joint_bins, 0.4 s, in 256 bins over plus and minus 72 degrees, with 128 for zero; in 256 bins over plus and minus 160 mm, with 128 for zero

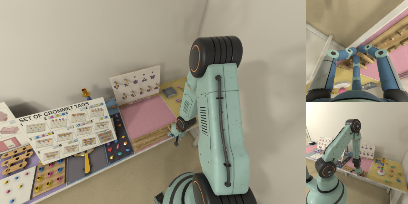R joints 22 36 140 -26 -15 -15, 324 -117 824, 22 0 -98, 92 33 21, 9, tips 0 -10 144, 13 5 146, -13 5 146. Torso joints 310. Base. Head -25 47. Camera 42 176 1562, 62 -29 -73, -42 -91 0

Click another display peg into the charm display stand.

128 127 128 128 129 128 0 128 128 128 128 128 128 128 128 128 128 128 128 128 128 128
